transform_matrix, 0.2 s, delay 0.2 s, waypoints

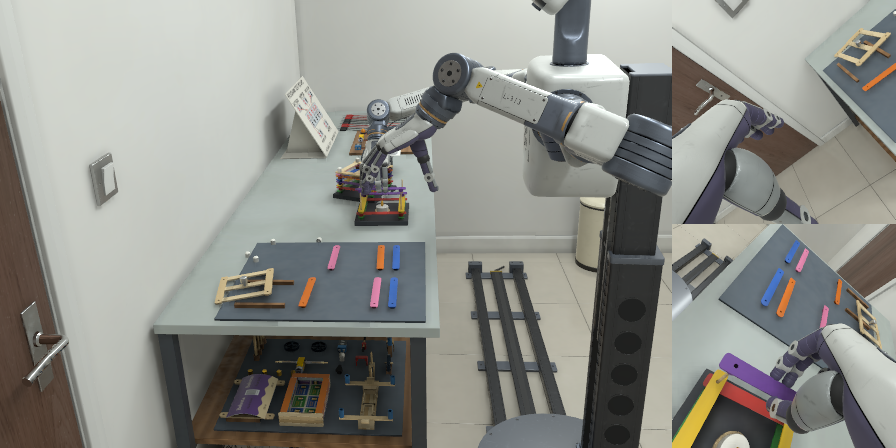R 512 -336 119, -1 0 -100, -4 100 0, 15, tips 15 31 125, 24 61 125, 6 62 125, -10 41 63, -22 39 57. L 374 388 368, 0 0 -100, -100 0 0, 96, tips 15 12 123, 21 -106 124, 4 -106 125, -13 -107 122, -28 -104 102. Base. Camera 236 1556 761, 20 -91 -37, -98 -20 -6
right matrix: -0.999 -0.044 -0.009 0.512 -0.044 0.999 0.001 -0.336 0.009 0.002 -1.000 0.119; gripper: 0.015; thumb: 0.015 0.031 0.125; index: 0.024 0.061 0.125; middle: 0.006 0.062 0.125; ring: -0.010 0.041 0.063; little: -0.022 0.039 0.057
left matrix: 0.001 -1.000 0.000 0.374 -1.000 -0.001 -0.001 0.388 0.001 0.000 -1.000 0.368; gripper: 0.096; thumb: 0.015 0.012 0.123; index: 0.021 -0.106 0.124; middle: 0.004 -0.106 0.125; ring: -0.013 -0.107 0.122; little: -0.028 -0.104 0.102
base: 0.000 0.000 0.000

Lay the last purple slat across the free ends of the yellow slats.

right matrix: -0.999 -0.044 -0.009 0.512 -0.044 0.999 0.001 -0.336 0.009 0.002 -1.000 0.115; gripper: 0.001; thumb: 0.015 0.036 0.124; index: 0.023 0.060 0.125; middle: 0.006 0.062 0.124; little: -0.021 0.039 0.058
left matrix: 0.001 -1.000 0.000 0.374 -1.000 -0.001 -0.001 0.388 0.001 0.000 -1.000 0.367
